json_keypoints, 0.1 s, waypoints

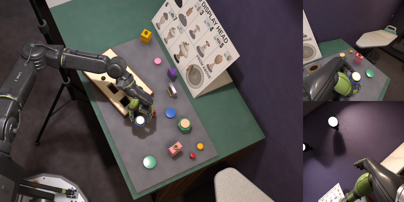R 403 -117 411, 19 98 -3, 95 -17 28, 96, tips 15 -12 123, 21 106 124, 4 106 125, -13 107 122, -28 104 102. L 462 383 130, 0 -71 -70, -99 -9 10, 22, tips 15 -20 124, 15 -69 125, 6 -44 63, -10 -41 57, -22 -41 51. Base. Camera 511 -65 1486, -1 36 -93, 99 12 3
{"right": {"points": [380.4, -234.9, 414.7, 348.5, -107.0, 394.7, 458.1, -127.3, 426.7], "thumb": [14.9, -12.0, 123.1], "index": [21.1, 105.6, 124.2], "middle": [3.9, 106.3, 125.3], "ring": [-12.5, 106.7, 121.6], "little": [-28.1, 104.3, 102.2]}, "left": {"points": [462.8, 468.3, 214.2, 441.4, 380.8, 132.1, 482.9, 384.8, 127.8], "thumb": [15.0, -20.0, 124.3], "index": [14.8, -69.4, 125.3], "middle": [6.3, -44.4, 62.7], "ring": [-10.3, -41.5, 56.5], "little": [-21.7, -40.8, 51.4]}, "base": [0.0, 0.0, 0.000]}

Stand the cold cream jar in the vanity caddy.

{"right": {"points": [380.2, -234.7, 414.6, 348.4, -106.8, 394.8, 458.0, -127.2, 426.8]}, "left": {"points": [455.7, 518.8, 213.4, 442.9, 431.2, 131.2, 469.7, 433.7, 128.8], "thumb": [16.2, -37.4, 121.2], "index": [17.6, -52.2, 121.0], "middle": [6.3, -44.0, 63.2], "ring": [-10.4, -42.6, 55.9], "little": [-21.4, -41.3, 50.9]}, "base": [-0.3, 0.0, -0.001]}
